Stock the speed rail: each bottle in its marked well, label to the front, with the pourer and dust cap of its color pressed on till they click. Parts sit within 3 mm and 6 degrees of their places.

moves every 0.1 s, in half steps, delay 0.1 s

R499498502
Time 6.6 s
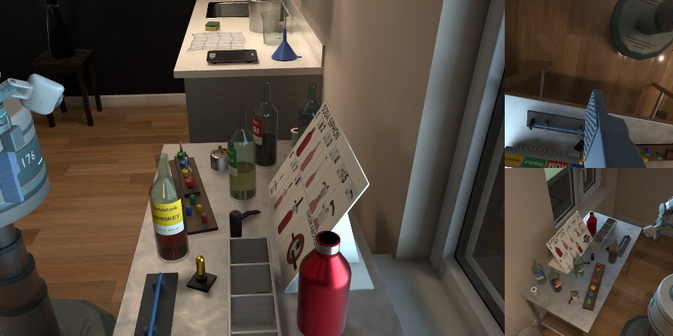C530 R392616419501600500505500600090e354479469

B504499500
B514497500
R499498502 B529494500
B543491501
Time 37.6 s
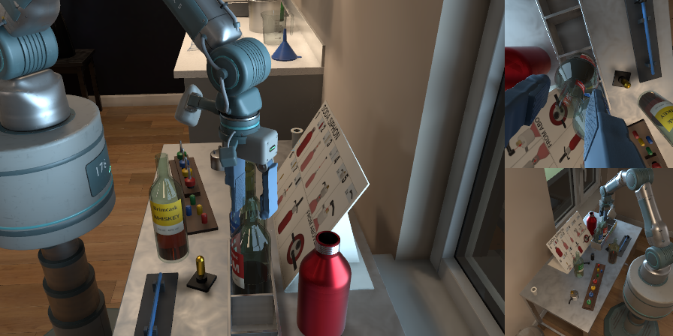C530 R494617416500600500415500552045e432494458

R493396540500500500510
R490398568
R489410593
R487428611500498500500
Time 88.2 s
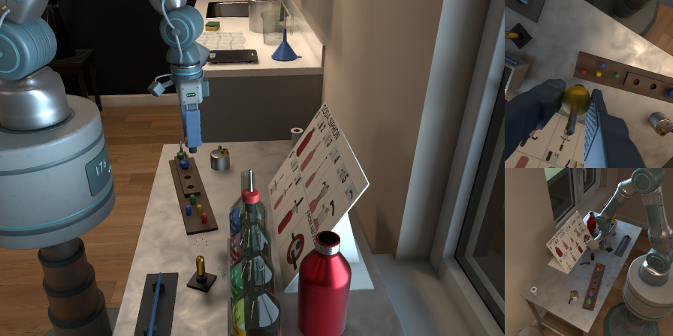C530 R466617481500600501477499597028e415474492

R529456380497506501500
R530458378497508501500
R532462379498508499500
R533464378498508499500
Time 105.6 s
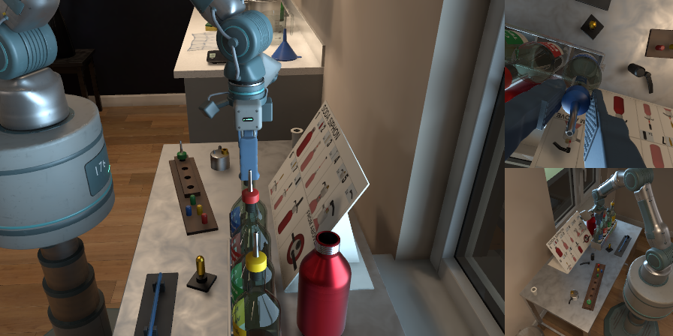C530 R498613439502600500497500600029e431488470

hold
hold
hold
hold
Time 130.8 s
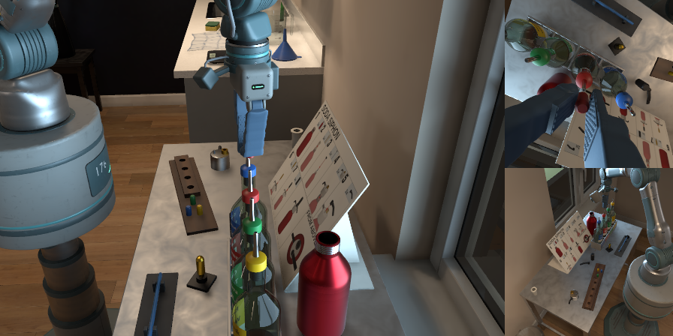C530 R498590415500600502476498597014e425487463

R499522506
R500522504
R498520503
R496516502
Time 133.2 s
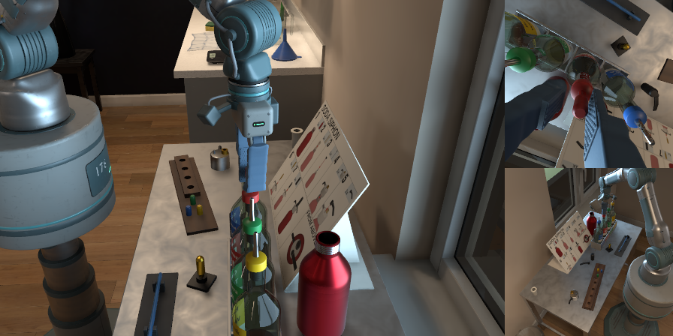C530 R498604416500600502476498597027e429491460

R497492505
R498488508
R496482507
R497474505
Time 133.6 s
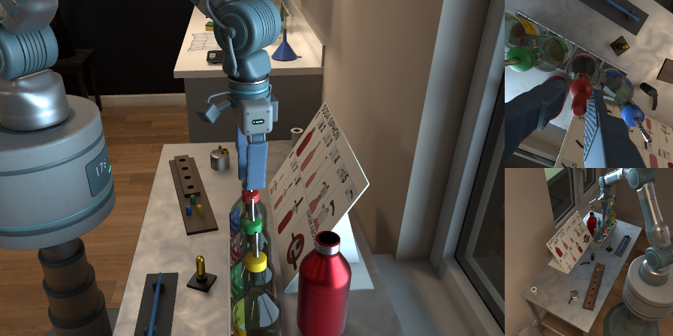C530 R498603416500600502476498597027e429491461

R495456504
R493436508
R480422525
R462420547
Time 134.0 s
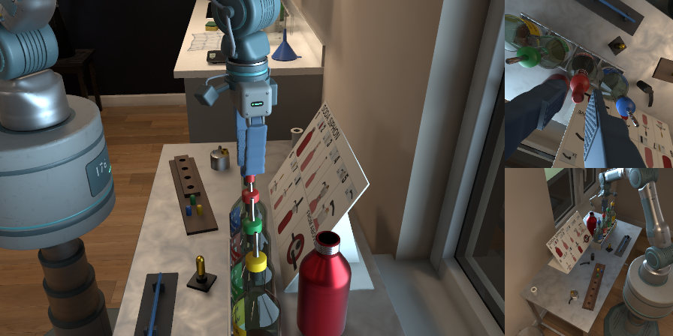C530 R497595417500600502476498597027e426487463

R444434574
R433456593
R430482605
R433502609
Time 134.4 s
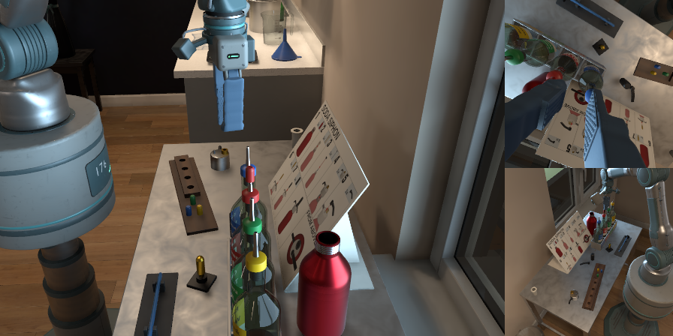C530 R487582431500600502476499597027e413476474

R437520609
R440534609500500500500
R445550605
R449562602
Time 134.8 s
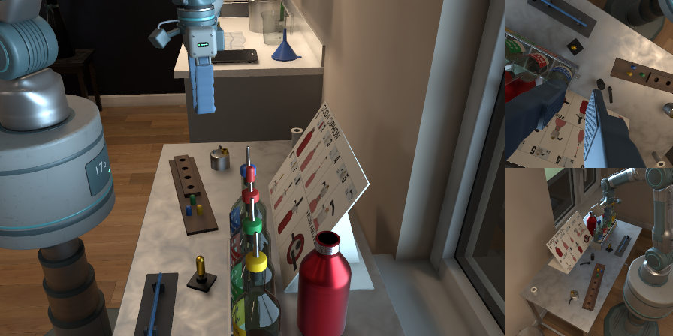C530 R475585453500600501476499597027e401469485

R455574595502498501500
R460582588
R465592579
R468598574
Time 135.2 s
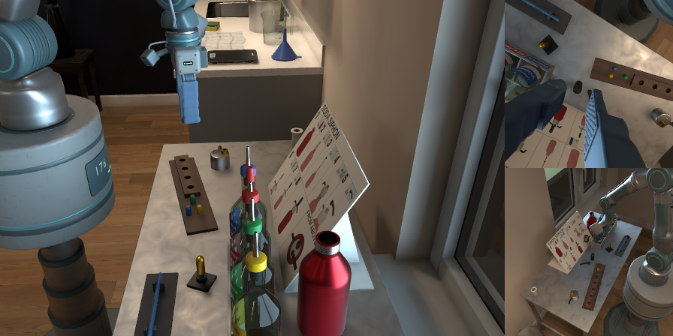C530 R466601473500600500475500597027e401469491

R471604564
R473608556501500498500
R478614549
R480616542
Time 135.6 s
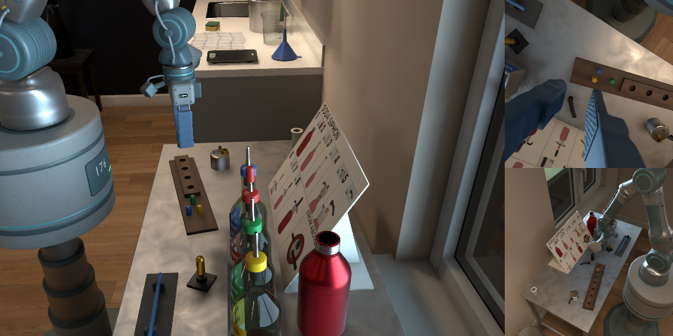C530 R460623487500600500475500597027e416474493

R485616533
R487610525
R492598518
R494584510
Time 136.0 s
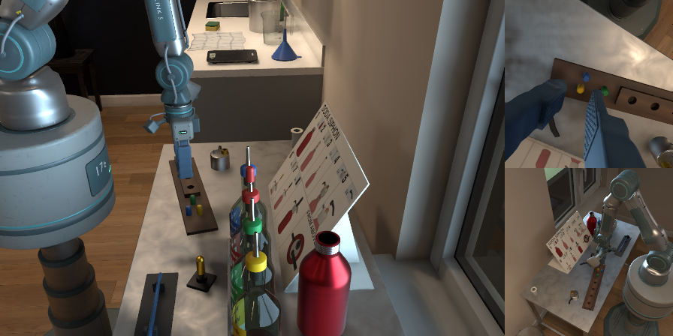C530 R457647494500600500475500597027e439490495

R497568505
R496552502
R497534501
R497520501
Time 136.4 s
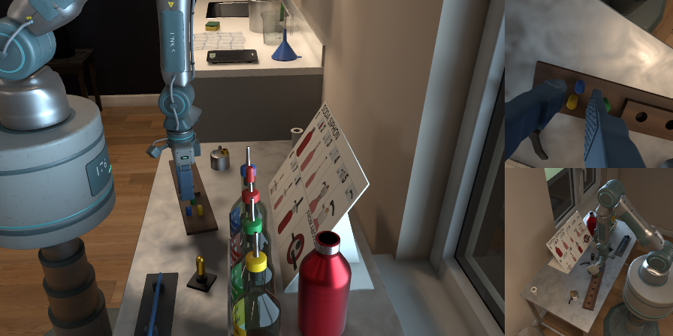C530 R456663496500600500475500597027e452503496

hold
hold
hold
hold
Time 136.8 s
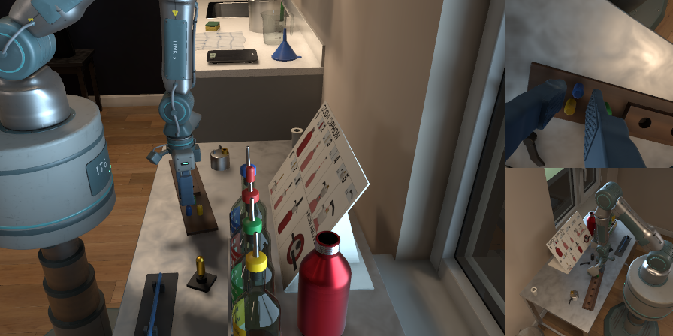C530 R456666496500600500475500597027e454506496

hold
hold
R498498499
R499498497
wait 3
R501508498
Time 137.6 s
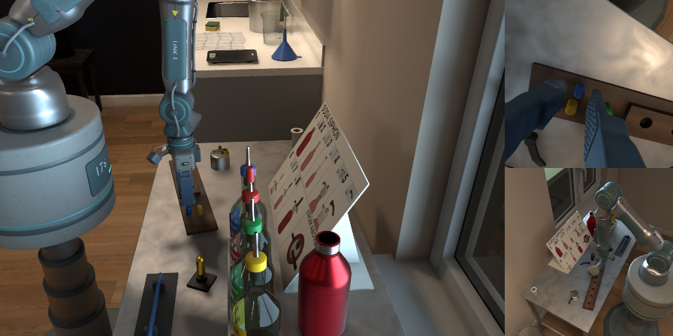C530 R456666495500600500475500597027e454506496

R502520497
R503534495
R502540497
R501534498
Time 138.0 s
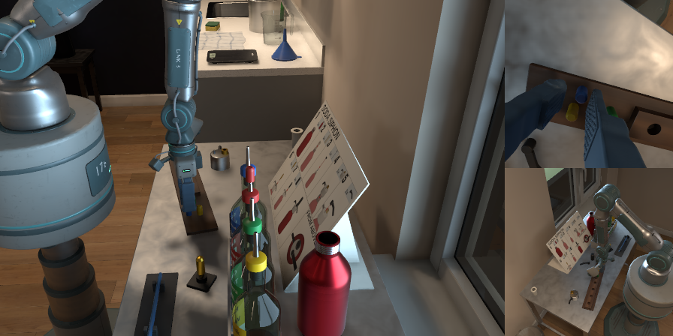C530 R457671494500600500475500597027e457510495

R501522498
R499508497
hold
hold
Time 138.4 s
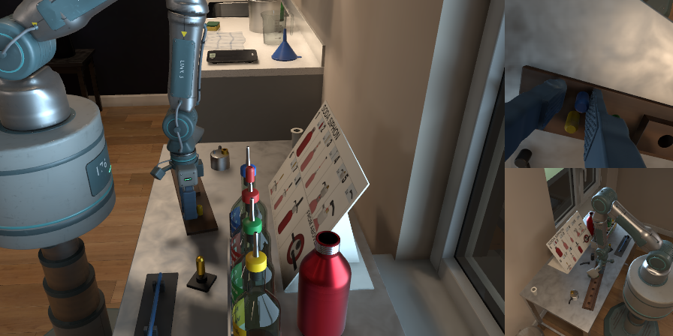C530 R458676494500600500475500597027e460516494

R497498501500500500473
hold
hold
hold
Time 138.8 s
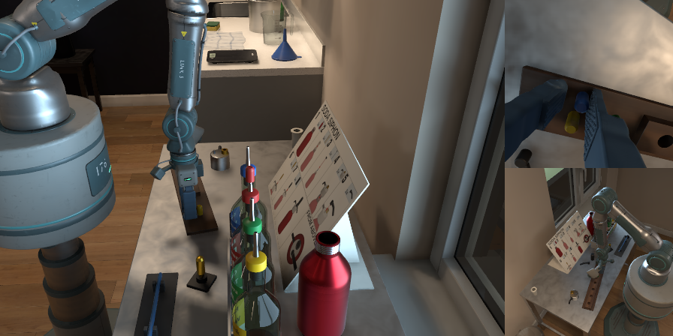C530 R458676494500600500475500597020e460516494

hold
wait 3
R500488500
R498474499
R496454495
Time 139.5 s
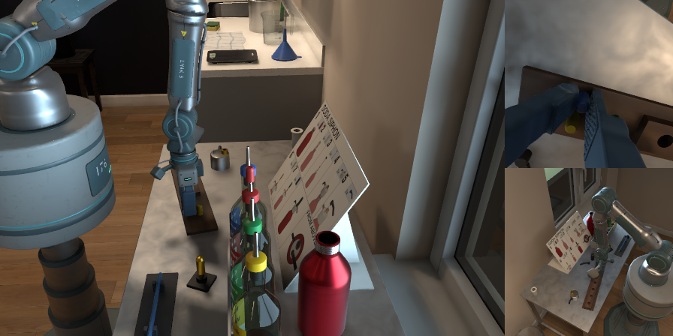C530 R458675494500600500475500597014e460515494

R496434491
R503412479
R509396468
R520386458
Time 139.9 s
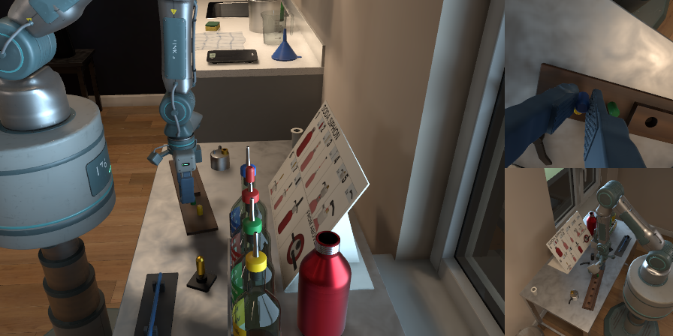C530 R458662492500600500475500597014e451503493

R527384451
R535386444
R539388442
R543390439
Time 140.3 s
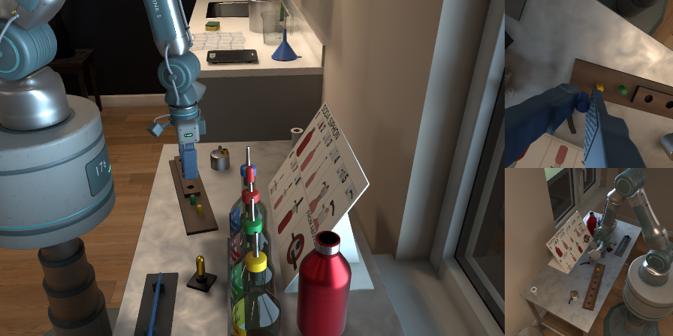C530 R463638482500600501475499597014e431484488

R544392438
R547394437502500501500
R549396434
R553400431
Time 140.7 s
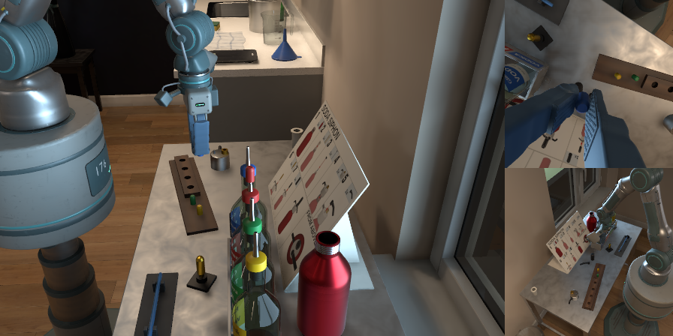C530 R472616469500600502475498597014e417476485

R555404428
R557414427
R558426425499502502500
R557444427
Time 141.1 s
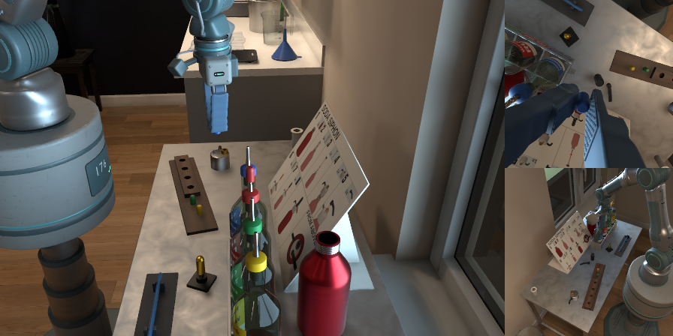C530 R483596455500600503475498597014e413474482

R553462434
R544484445
R532498458
R519508476
